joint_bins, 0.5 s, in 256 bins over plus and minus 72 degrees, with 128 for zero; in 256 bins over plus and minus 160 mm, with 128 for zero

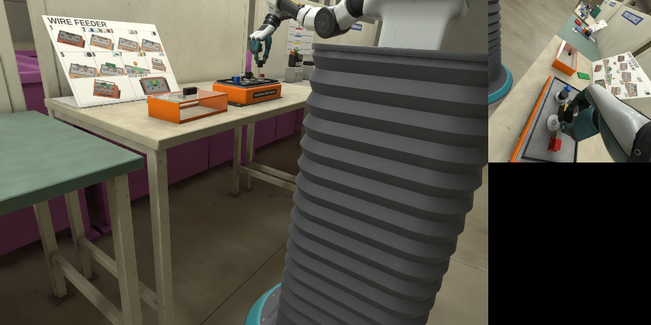R joints 55 23 56 54 -109 -79, 568 -331 1006, 0 0 -100, 17 98 0, 12, tips 17 28 124, 16 64 126, 7 45 63, -10 43 56, -22 42 51. Torso joints 417. Base. Camera -147 739 1089, 54 -75 -38, -80 -60 6

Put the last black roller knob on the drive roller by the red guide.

127 127 123 126 132 124 0 128 128 128 128 128 128 128 128 128 128 128 128 128 128 128 128 128 128 128
